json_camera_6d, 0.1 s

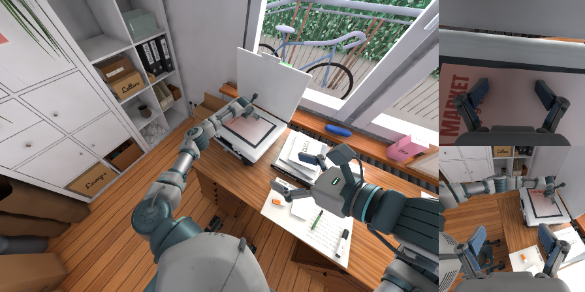R 167 59 365, -47 -22 85, 76 -60 26, 96. L 211 -203 970, 39 7 92, 77 53 -36, 94. Base. Camera 814, 0 -57 -82
{"right": {"position": [0.167, 0.059, 0.365], "rotation": [-0.453, -0.768, -0.452, 0.755, -0.600, 0.263], "gripper": 0.096}, "left": {"position": [0.211, -0.203, 0.970], "rotation": [0.511, -0.847, -0.148, 0.767, 0.527, -0.365], "gripper": 0.094}, "base": [0.000, 0.000, 0.000]}

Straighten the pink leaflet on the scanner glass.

{"right": {"position": [0.167, 0.058, 0.366], "rotation": [-0.453, -0.768, -0.452, 0.755, -0.600, 0.263], "gripper": 0.096}, "left": {"position": [0.211, -0.205, 0.969], "rotation": [0.510, -0.848, -0.145, 0.770, 0.526, -0.362], "gripper": 0.093}, "base": [0.000, 0.000, 0.000]}
